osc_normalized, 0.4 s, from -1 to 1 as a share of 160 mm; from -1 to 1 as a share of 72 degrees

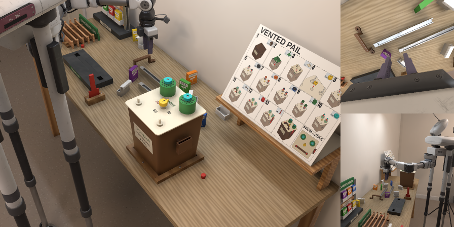R 690 -132 198, -1 0 -100, -54 -84 1, 34. Base. Camera -576 -954 1117, 66 37 -65, 50 -87 1

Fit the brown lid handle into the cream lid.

[0.446, 0.416, -0.289, 0.000, 0.003, 0.055, 0.44, 0.000, 0.000, 0.000]
